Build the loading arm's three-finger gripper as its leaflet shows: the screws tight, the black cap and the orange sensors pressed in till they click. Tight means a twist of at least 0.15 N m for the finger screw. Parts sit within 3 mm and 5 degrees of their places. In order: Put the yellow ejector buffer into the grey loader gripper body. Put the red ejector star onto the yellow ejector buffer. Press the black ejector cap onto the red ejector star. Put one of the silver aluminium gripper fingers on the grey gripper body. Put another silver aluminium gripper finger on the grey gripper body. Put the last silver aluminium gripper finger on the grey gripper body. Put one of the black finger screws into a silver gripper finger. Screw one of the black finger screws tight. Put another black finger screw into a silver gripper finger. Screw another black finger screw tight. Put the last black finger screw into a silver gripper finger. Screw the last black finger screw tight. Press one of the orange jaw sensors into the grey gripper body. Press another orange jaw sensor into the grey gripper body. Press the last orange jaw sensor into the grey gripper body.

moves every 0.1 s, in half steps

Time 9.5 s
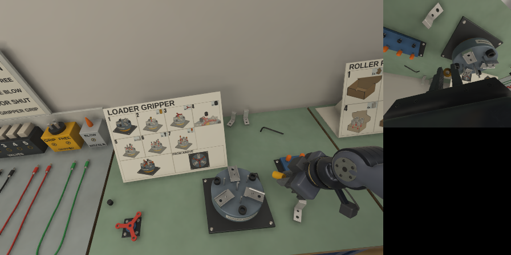C546 R551630317476588540435516426020e586530228

R463480504524418457500
R463480504524418455500
R462480502524418455500
R460480504522418453500
R460482504522418453500
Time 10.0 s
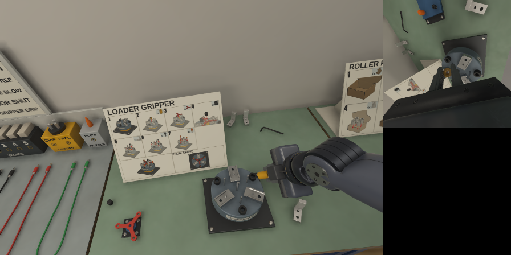C546 R541625318482589543509545411020e584530229

R460484506522420453500
R460486506522422450500
R459488505521422449500
R457490503518424449500
R460494504518424449500
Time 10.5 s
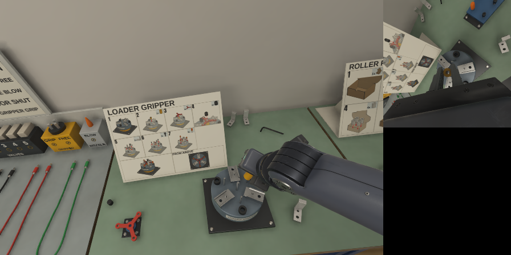C546 R529622320491586549583534456020e580530233

R463496504517432453500
R467502503514442455500
R476504503509456465500
R486504502507470478500
R493508501503484489500
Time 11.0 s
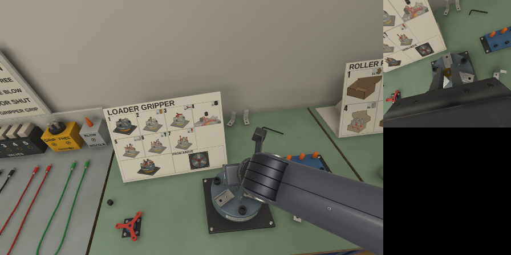C546 R521622321496583556600501506020e575531236

R500514500
R503514500
R503510500
R501504499
R501500499500500500500
hold
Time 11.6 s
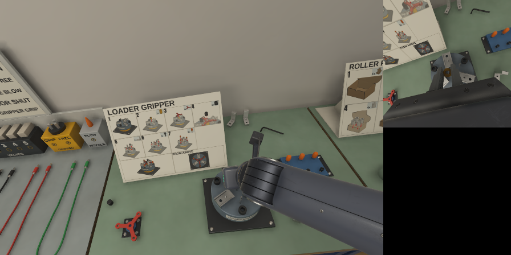C546 R521625321496583556600500507020e574531238

hold
hold
hold
R504498499
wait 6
R500510497
R499520496500500503500
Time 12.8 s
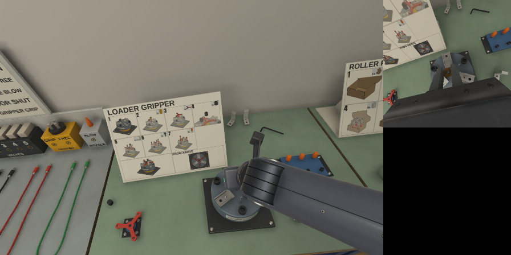C546 R521626321496583556600500507020e573531238

R500516497
R501506499
R501504499
R501504499
R503504500
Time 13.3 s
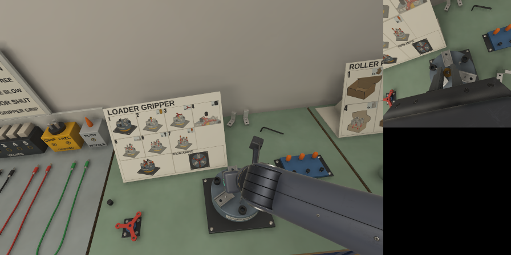C546 R521629320495583556600501507020e573532239

R503506500
R501508499
R501508499
R501514499
R503522500
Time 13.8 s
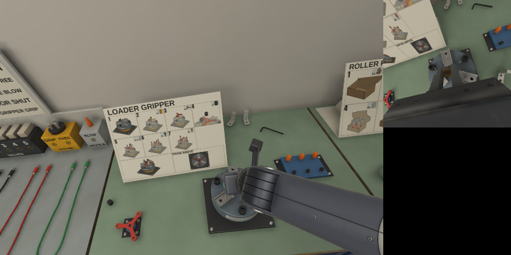C546 R521631320495583556600501507020e571532240

R503524500
R501524499
R501524499
R501526499
R501526499
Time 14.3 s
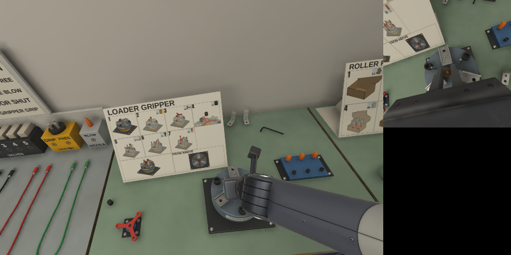C546 R521639320495583556600501507020e568533243

R501524499
R501516499
R501508499
R501506499
hold
hold
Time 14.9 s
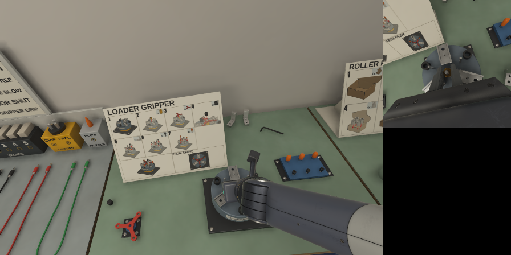C546 R521642320495583556600501507020e566534245

R501508499499500499510
R501508499499500499508
hold
hold
R503496500
